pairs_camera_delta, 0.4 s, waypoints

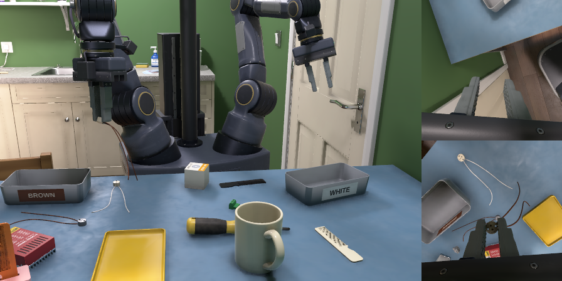R -231 -53 832, 0 98 20, 86 10 -51, 15. L 314 -155 1102, 24 97 5, -91 21 36, 32. Base. Camera 1304, 0 -95 -30

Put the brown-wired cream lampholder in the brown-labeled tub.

R: position x=-103 y=-10 z=+26 rotation rx=-3.4 ry=-15.8 rz=+2.2 grip=-15 | L: position x=+0 y=+0 z=+0 rotation rx=-0.1 ry=+0.0 rz=+0.0 | base forward=+0 left=+0 turn_left=+0.0
